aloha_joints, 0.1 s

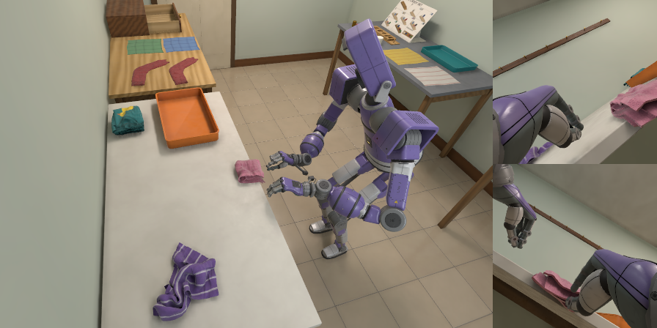R joints 25 25 -41 99 -118 -46 130, 492 -86 -8, 95 12 -30, 30 4 95, 3, tips 15 34 124, 16 60 125, 6 44 74, -10 40 66. L joints 44 41 -44 115 -46 -33 83, 558 97 42, 75 -22 -62, -59 18 -78, 0, tips 14 -43 123, 22 -51 126, 4 -50 125, -13 -51 122. Torso joints 347. Base. Camera 940 838 1034, -23 -66 -71, -96 28 5
[0.767, 0.709, -0.774, 2.015, -0.811, -0.582, 1.445, 0.00, 0.014, -0.043, 0.123, 0.022, -0.051, 0.126, 0.004, -0.050, 0.125, -0.013, -0.051, 0.122, 0.445, 0.439, -0.711, 1.736, -2.061, -0.809, 2.273, 0.03, 0.015, 0.034, 0.124, 0.016, 0.060, 0.125, 0.006, 0.044, 0.074, -0.010, 0.040, 0.066, 0.347, 0.000, 0.000, 0.000]

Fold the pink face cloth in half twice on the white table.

[0.767, 0.709, -0.774, 2.015, -0.811, -0.582, 1.445, 0.00, 0.014, -0.044, 0.123, 0.022, -0.049, 0.125, 0.004, -0.049, 0.125, -0.013, -0.051, 0.122, 0.492, 0.401, -0.756, 1.646, -2.127, -0.888, 2.325, 0.05, 0.015, 0.033, 0.125, 0.015, 0.061, 0.126, 0.006, 0.044, 0.074, -0.010, 0.040, 0.066, 0.347, 0.000, 0.000, 0.000]
